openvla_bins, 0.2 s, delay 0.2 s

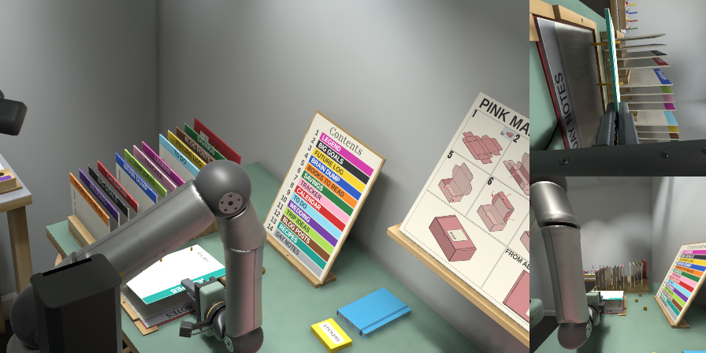R -167 236 1850, -57 -36 74, -2 -90 -44, 2. Camera 1282, 6 -84 -54

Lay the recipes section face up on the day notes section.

128 128 128 128 128 128 0
